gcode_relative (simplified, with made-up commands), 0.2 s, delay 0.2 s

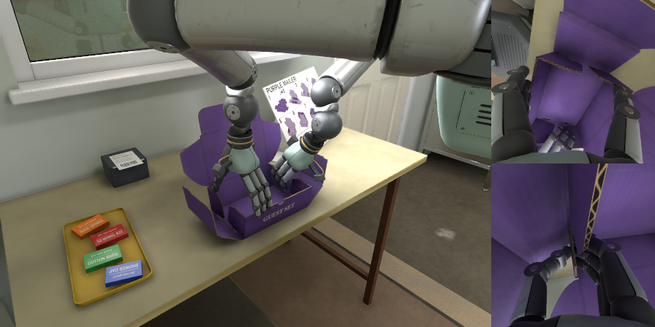R 522 -84 49, 52 4 -85, 12 99 12, 0, tips 0 -10 144, 23 6 146, 0 7 145, -23 6 147. L 511 123 91, 5 3 -100, 99 10 5, 126, tips 0 75 145, 23 -74 146, 0 -75 146, -23 -79 145. Base. Camera 35 621 544, 59 -66 -46, -75 -66 -2

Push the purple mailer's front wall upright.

T2 G91 G1 X0.4 Y-0.3 Z-2.7 A-0.3 B0.9 C0.0 S126.1
T2 M100 (ring) 0.0 0.9 0.5
